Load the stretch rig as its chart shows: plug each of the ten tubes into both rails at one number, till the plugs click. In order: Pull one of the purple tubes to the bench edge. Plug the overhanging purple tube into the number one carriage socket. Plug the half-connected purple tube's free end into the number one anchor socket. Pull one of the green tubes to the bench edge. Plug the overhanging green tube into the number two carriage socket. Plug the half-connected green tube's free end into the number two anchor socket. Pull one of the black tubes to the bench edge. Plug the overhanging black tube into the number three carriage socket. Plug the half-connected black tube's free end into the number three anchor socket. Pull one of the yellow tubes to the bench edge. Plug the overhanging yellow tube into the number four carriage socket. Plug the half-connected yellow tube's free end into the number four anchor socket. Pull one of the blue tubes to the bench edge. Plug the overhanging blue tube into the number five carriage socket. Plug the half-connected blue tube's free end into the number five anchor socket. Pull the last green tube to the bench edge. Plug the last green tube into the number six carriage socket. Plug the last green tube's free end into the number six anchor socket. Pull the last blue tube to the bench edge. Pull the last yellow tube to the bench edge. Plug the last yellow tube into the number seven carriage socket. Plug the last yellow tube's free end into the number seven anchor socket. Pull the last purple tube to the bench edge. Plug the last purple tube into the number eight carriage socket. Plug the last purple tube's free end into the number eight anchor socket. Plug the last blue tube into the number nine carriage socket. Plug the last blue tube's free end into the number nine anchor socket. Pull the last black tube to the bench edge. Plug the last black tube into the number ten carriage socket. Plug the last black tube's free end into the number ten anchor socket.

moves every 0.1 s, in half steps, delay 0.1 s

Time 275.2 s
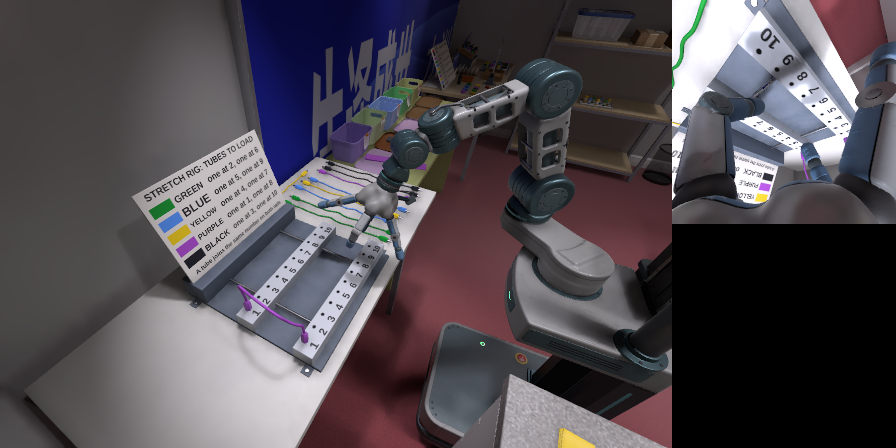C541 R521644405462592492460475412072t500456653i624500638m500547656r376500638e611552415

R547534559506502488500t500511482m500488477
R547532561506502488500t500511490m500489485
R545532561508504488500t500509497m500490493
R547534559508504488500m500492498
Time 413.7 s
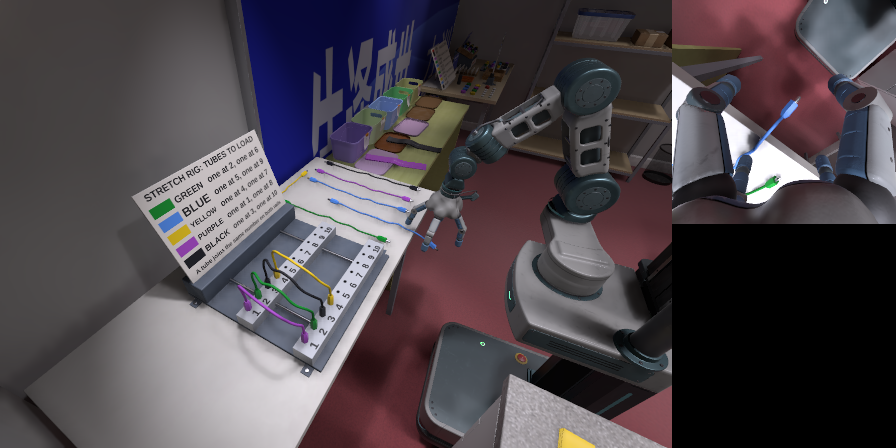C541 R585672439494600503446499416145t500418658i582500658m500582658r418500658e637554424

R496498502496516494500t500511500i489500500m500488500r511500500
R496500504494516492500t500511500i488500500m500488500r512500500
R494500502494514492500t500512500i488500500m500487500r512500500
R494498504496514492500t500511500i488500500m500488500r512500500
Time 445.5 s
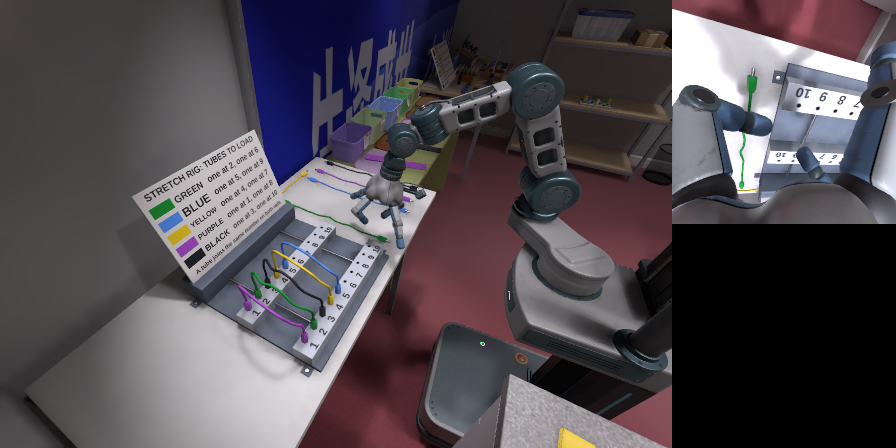C541 R535654428483598493412482456041t500473628i624500638m500532631r376500638e609556424

R524536526504522484500t500504500m500491497e482516506
R524534526504522484500t500504498i500500501m500499497
R524534528506524484500t500506496i498500502m500495495r503500502
R522534528506524484500t500501499i500500501m500498499r500500499
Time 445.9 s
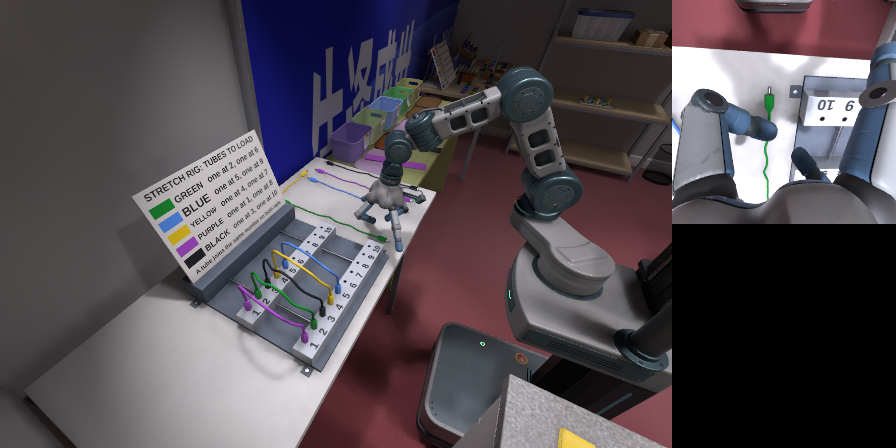C541 R541661434494600497404494472028t500479626i624500638m500526626r377500639e605559426

R518528520504518488500t500501499i495500504m500494498r503500502
R510512510502508494500t500497503i501500499m500499503r498500498
Rt500500501i501500500m500500501r499500500
R498500500t500498501i503500497m500501502
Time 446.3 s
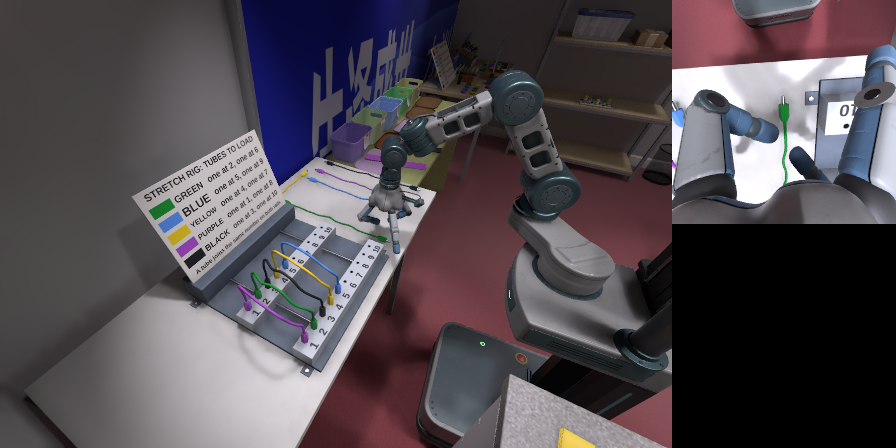C541 R543665436500600499402500480025t500478627i622500640m500522626r378500639e603561426

Rr499500499
Rt500499501
R502508500
R502522498
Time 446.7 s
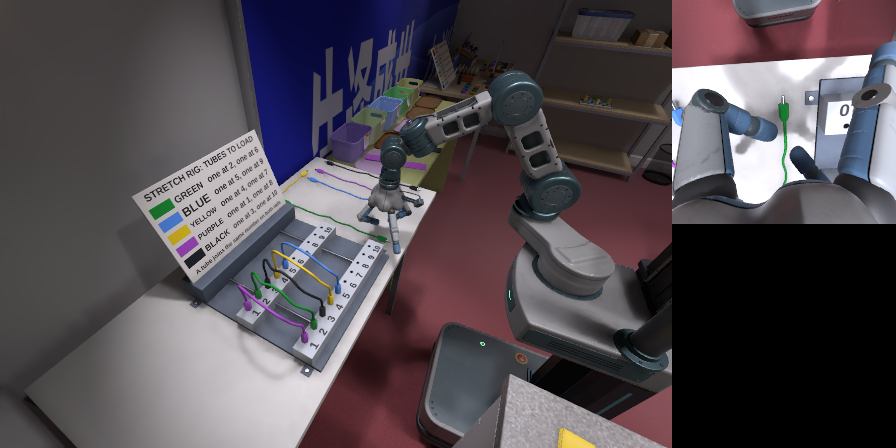C541 R543666436500600499402500479027t500477628i624500638m500523627r376500638e602561426

R504542498
R506558496
R506562498
R506556498500502500500
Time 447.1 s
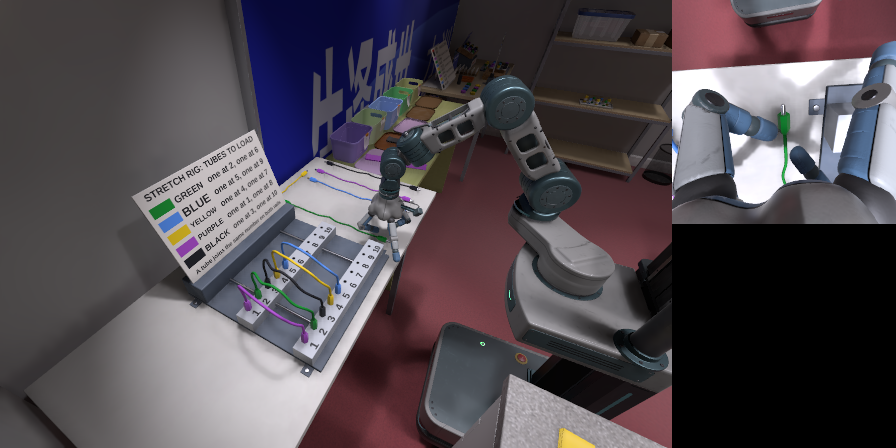C541 R544675436500600499402500479027t500477628i624500638m500523627r376500638e599563426

R504542498
R502530498
R500516500
Ri501500499
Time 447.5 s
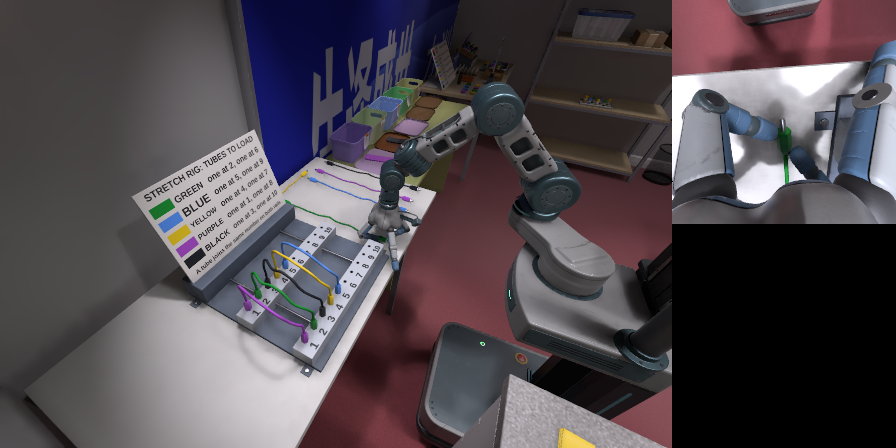C541 R544682435500600500402500480027t500477628i625500637m500523627r374500636e595567427

Rr502500502
Ri499500501
Rr503500503
Rt500505499i497500503m500495500r502500502
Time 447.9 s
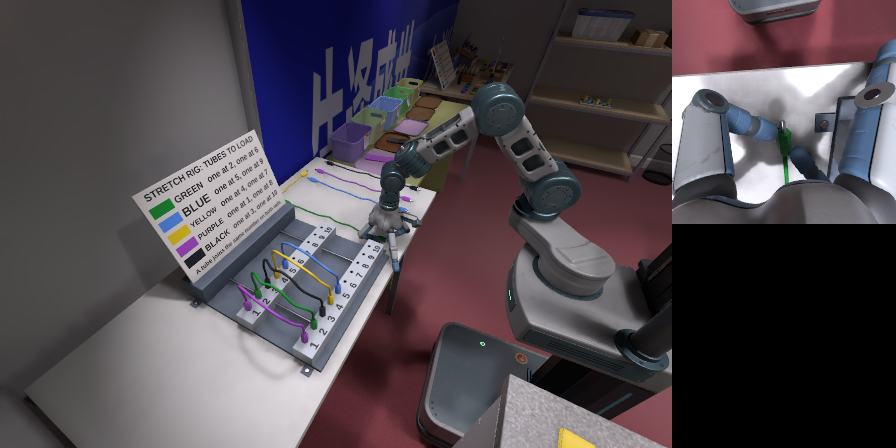C541 R544683435499600501402500480027t500477628i627500635m500523627r374500636e595567426

hold
Rt500505500m500495500
Rt500500499m500499498
Rt500500499i495500505m500498497r505500504
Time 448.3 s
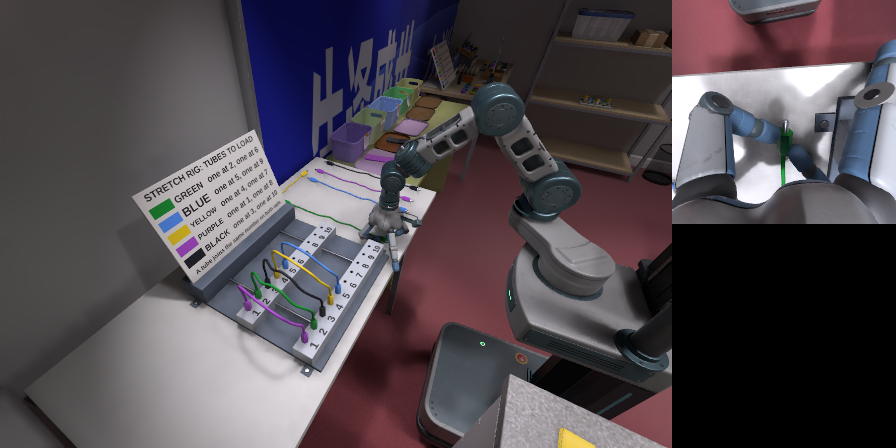C541 R544683435499600501402500480019t500482628i627500636m500520628r374500636e595567426

Ri493500506r507500506
Rt500502499i493500507m500497499r506500506
Rt500503499m500497499
Ri494500506m500497499
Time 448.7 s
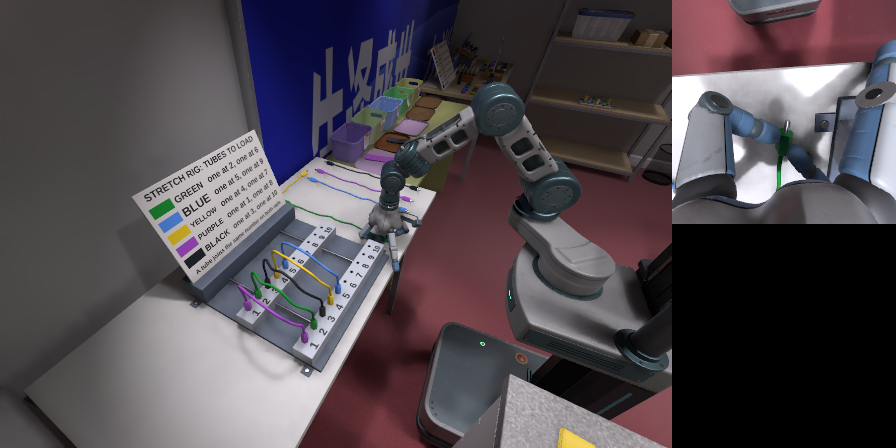C541 R544683435499600501402500480017t500482626i626500636m500518626r374500636e595567427

Rt500502499i493500507m500497498r507500506
Rt500502499m500496498r507500507
Rt500502499
R500500502t500503499i493500507m500496498r506500506
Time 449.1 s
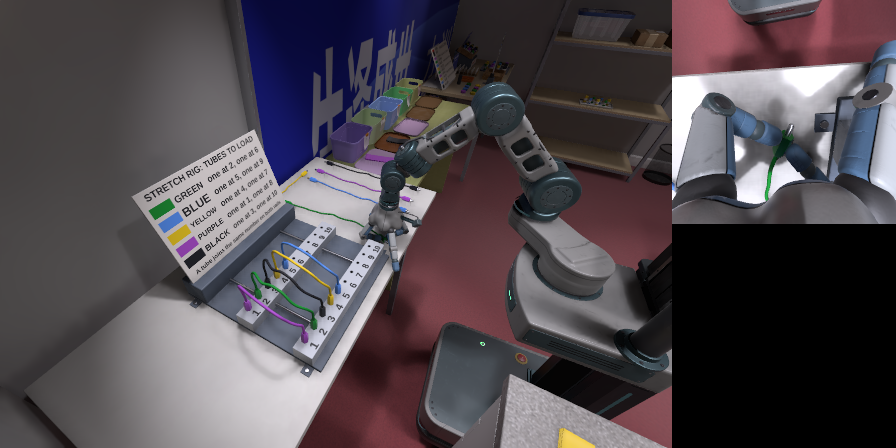C541 R544682435499600500402500480012t500484626i625500637m500515625r374500636e595567427

R500488502r507500507
R506474500498498500500t500503499i493500507m500496498r507500507
R514458496500496502500i492500506r508500506
R536464483504492508500i492500506r508500506
